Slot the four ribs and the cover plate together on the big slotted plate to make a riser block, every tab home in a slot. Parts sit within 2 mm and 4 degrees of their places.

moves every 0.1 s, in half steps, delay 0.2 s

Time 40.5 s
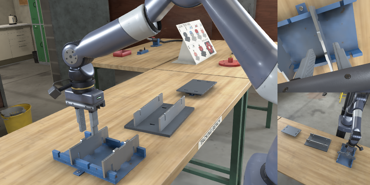C519 R458589430499600500417499556038e529492403

R502534501
R502538501
R503534499
R503524499
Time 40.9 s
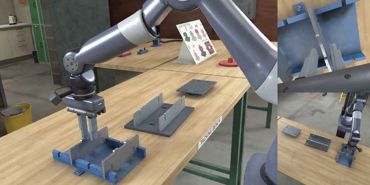C519 R458595430500600500417500556026e527494403

R502512501500500500500
hold
hold
R503498499500500500474
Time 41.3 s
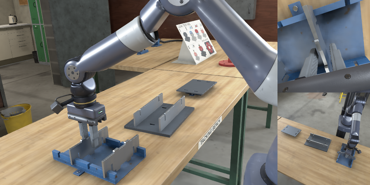C519 R458599430500600500417500556026e525496404

hold
hold
hold
hold
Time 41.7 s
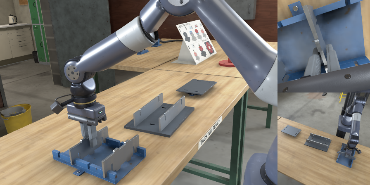C519 R458599430500600500417500556009e525496404

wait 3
R502482501
R502462501
R502430501
R505408504500502500500
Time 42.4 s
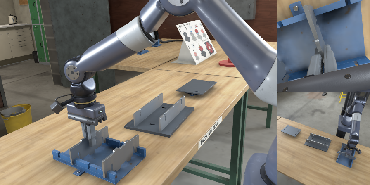C519 R458598430500600500417500556006e525495404

R517414514500512500500
R529434526500524500500
R538464533500532500500
R543486537500536500500
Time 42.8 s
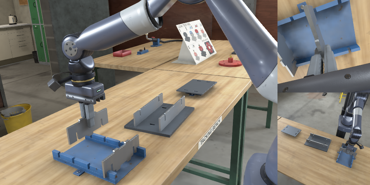C519 R459582431500600500419500559006e532489402

R543500537500538500500
R545502537500538500500
R545502537500536500500
R545500537500536500500
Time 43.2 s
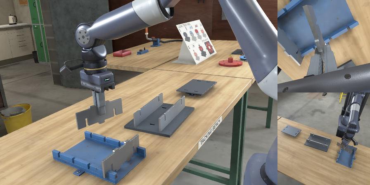C519 R468578439500600500438500578006e538486405

R545500537500536500500
R545500537500536500500
R545502537502538501500
R543502537502538501500
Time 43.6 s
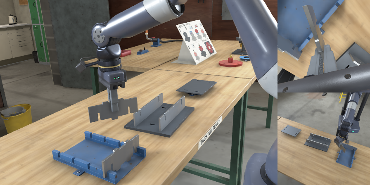C519 R477579447500600500462500593006e542484408

R543502537500536500500
R545502537500536500500
R545500537500536500500
R545500537500538500500
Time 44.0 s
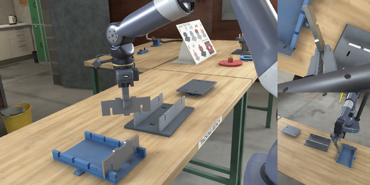C519 R487580456500600500490500600006e547482411

R543502537501538498500
R543502537501536498500
R543502537500536500500
R543500537500536500500
